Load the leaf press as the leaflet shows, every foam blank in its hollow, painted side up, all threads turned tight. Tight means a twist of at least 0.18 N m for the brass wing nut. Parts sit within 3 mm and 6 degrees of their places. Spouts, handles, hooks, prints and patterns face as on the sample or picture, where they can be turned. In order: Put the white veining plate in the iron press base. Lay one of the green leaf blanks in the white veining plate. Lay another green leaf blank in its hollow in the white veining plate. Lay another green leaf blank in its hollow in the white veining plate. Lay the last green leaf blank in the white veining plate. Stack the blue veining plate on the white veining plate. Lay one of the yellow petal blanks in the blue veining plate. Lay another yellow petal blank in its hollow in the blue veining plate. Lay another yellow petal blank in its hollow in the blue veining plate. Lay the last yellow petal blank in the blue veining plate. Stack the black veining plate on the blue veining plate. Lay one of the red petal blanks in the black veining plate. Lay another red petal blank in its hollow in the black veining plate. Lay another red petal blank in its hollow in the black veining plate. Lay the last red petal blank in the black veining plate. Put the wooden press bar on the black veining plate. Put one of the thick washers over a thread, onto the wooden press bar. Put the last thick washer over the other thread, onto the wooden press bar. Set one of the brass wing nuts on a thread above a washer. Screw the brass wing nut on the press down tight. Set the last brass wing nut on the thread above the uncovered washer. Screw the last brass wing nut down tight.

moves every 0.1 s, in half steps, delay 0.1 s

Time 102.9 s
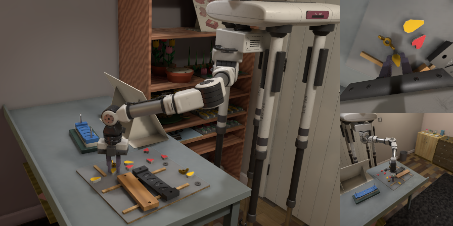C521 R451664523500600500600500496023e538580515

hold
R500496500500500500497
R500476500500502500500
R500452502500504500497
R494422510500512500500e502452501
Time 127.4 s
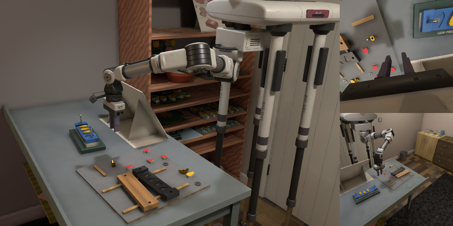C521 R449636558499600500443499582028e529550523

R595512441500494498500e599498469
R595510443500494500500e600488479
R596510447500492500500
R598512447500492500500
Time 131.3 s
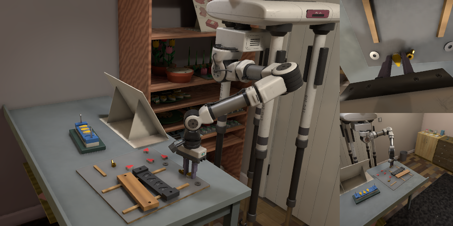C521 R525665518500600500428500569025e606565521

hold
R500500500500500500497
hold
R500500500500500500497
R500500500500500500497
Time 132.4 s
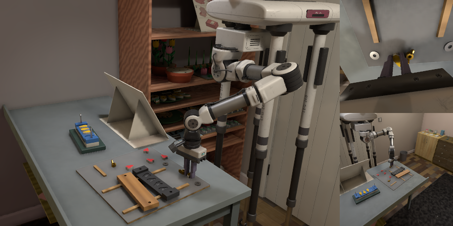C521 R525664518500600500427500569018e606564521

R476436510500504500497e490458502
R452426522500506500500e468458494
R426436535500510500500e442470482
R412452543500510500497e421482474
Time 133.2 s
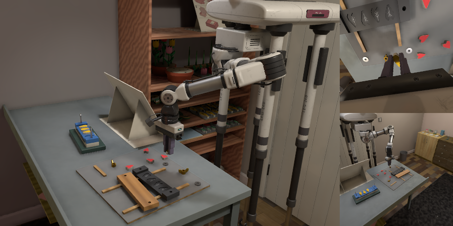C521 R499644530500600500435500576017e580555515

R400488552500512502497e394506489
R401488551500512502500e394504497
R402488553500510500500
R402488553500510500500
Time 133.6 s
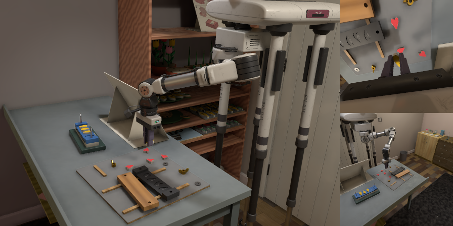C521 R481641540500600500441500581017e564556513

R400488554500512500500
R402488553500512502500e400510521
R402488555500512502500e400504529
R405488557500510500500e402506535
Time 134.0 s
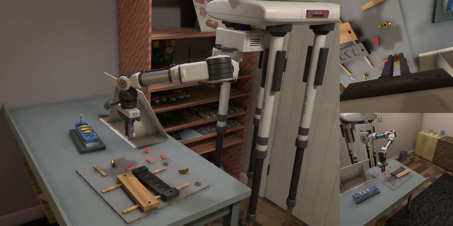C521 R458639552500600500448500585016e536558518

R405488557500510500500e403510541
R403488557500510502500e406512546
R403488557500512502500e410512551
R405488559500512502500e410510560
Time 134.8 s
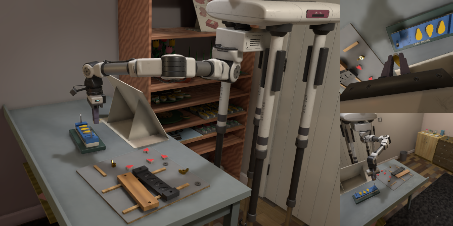C521 R419634576501600500462500592016e500564541

R459556525500506502500e464534536
R477580514500508502500e475542523
R491580504e488542509
R497562503500504500500e495534505
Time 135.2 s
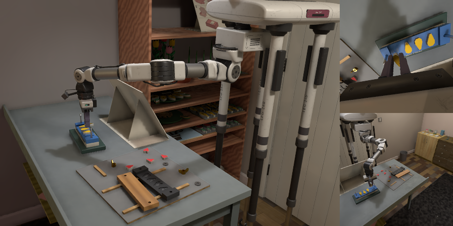C521 R412644581500600501466499594016e495570546

R500534500e499516502
hold
hold
hold
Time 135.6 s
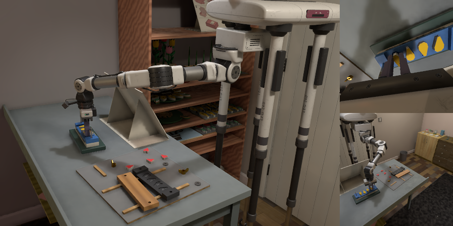C521 R412653582500600501468499595016e494574547

R500504500
R500510500
R500514500500498500500
R500512500
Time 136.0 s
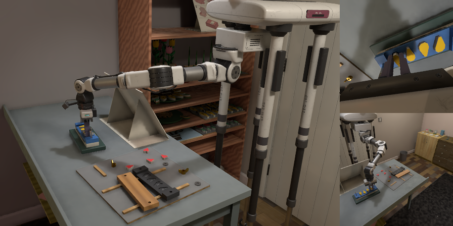C521 R412654582500600501468499595016e494575547

hold
R500502500
hold
hold
R500500500500500500509
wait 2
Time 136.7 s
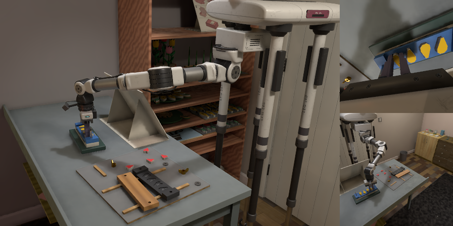C521 R412655581500600501467499594016e494576547

hold
hold
hold
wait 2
R500478500500502500500
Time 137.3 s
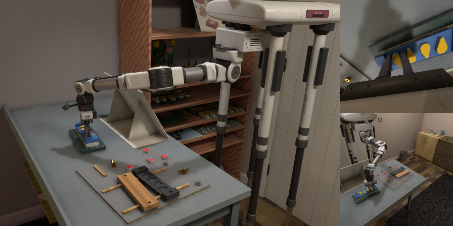C521 R412655582500600501467499594025e494576547

R500452500500506500500
R503420497498514500500
R507406494500520500500e516450488
R515406486500524500500e522444482
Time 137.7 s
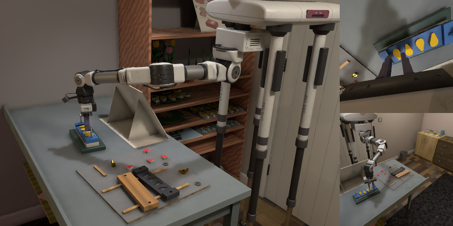C521 R412643581500600500473500596025e495572546

R525422475500522500500e529454474
R543458456500522500500e541470459
R557490440500524500540
R570510427500526500540
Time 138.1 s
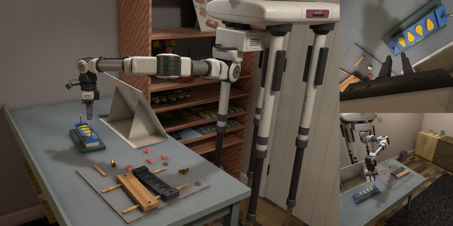C521 R419631575499600500489500599025e501562541

R576514423500528498540
R578514423500530498540e580498441
R578514423500530500537e582496447
R578514423500530500500e586500450
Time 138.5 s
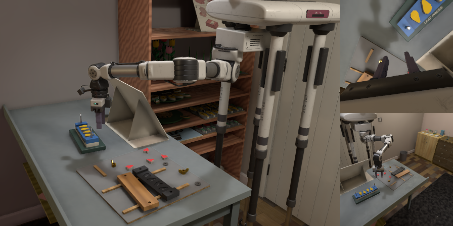C521 R434633559499600500510500600051e516562528

R578514423501530498500e584502456
R578514423501530498500e585502462
R577514421500530500500e590506465
R577514421500530500500e588504472
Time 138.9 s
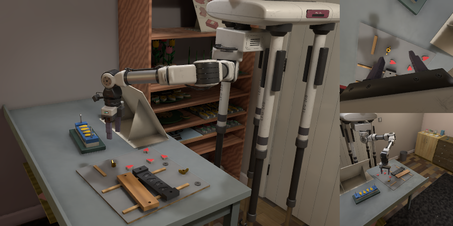C521 R450636543500600501531500595066e534562518

R577512421500530500500
R578514423500530498500
R578514423500528498500e581510486
R576518423500528500500e578508491
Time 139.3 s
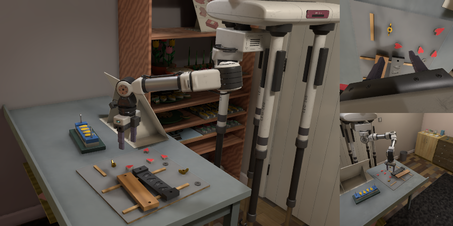C521 R466639527499600500551500586066e552564513

R576522423500528500500e579508495
R576530425500528500500e576514498
R573536428500528500500e566518500
R564546435498526500500
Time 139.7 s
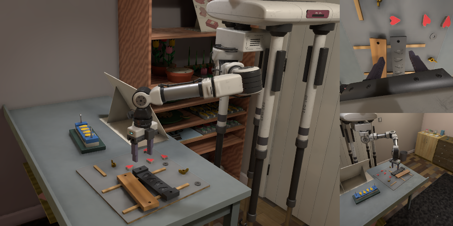C521 R481644511499600501567500575066e569566512

R554556445498524499500
R536556464500518498500
R518548481500512500500
R507528494500506500500
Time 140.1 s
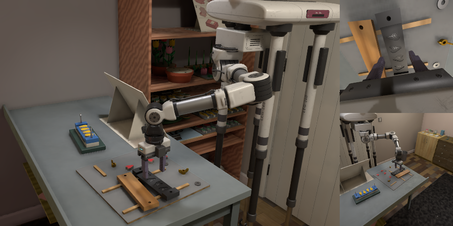C521 R491655501500600500577500564066e578572512

hold
R500500500
hold
R500502500
R500518498e496506499
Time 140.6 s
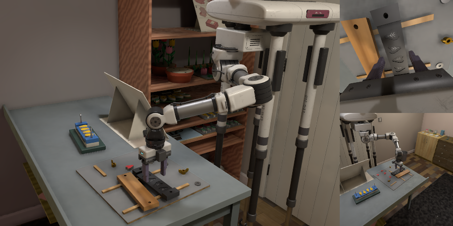C521 R491657501500600500578500562066e578574512

R500534500e496512499
R500538500e496516499
R500532500
R498518500
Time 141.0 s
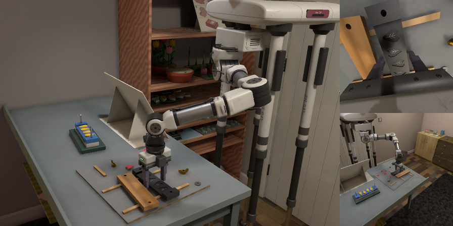C521 R492663501500600500578500562066e578577511

hold
R500500500
R500498500500500500481
hold
R500500500
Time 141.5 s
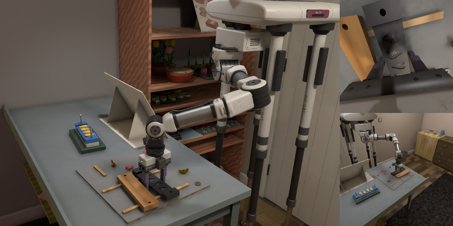C521 R491665501500600500578500562066e577578511

hold
hold
hold
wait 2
R500476500
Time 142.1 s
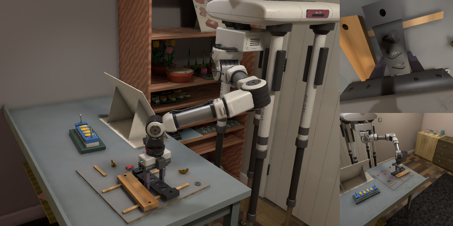C521 R491665501500600500578500562056e577578511

R497450503500502500500
R481426521e492460500
R463420542500504500500e477456499
R443428562500504500500e456460499
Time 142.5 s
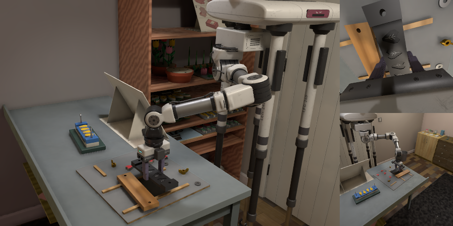C521 R488652505500600500579500561056e576571511

R433444572500504500500e440472498
R427458580500504500500e432478500
R426470582500504500500e424486502
R424478585500504500500e419492506
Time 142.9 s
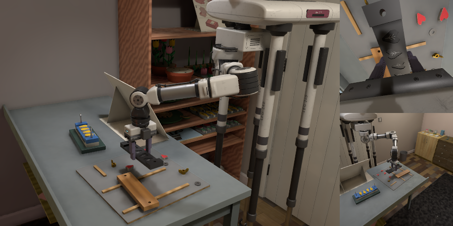C521 R475643518500600500581500559056e566567511

R422480583500506500500e414496509
R422484583e413500514
R422484585500504502500e414498517
R424486585500506502500e411496524
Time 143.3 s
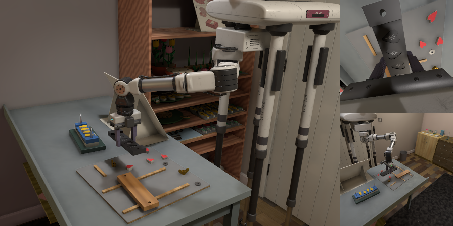C521 R460640536500600500582500557056e549566513

R424486585e409494531
R422486585500504500500e406498538
R422484585500506500500e409500541
R422484585e411502547
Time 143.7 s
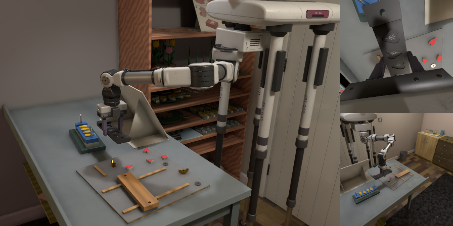C521 R444637554500600500584500554056e530565519

R422484585500504502500e412500553
R424486585500504502500e416500558
R424486583500506502500e417502564
R422490585e417506572
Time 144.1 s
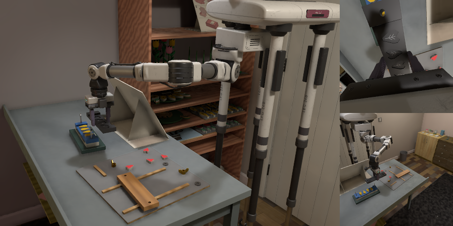C521 R428634571500600500586500551056e512565530

R422494585500504500500e422512577
R426502582500504500500e426512582
R432510575500504502500e437518578
R450522554e453516561
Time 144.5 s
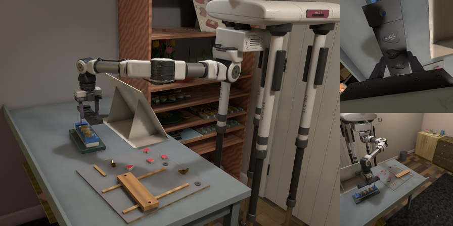C521 R413633588501600501588499548056e495567546

R471530532500502502500e476520535
R488522511
R497508503
hold
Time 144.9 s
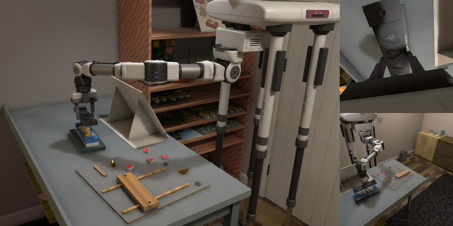C521 R407638595500600501588500547056e489571555

hold
hold
R502500500
R502502500
R500506500
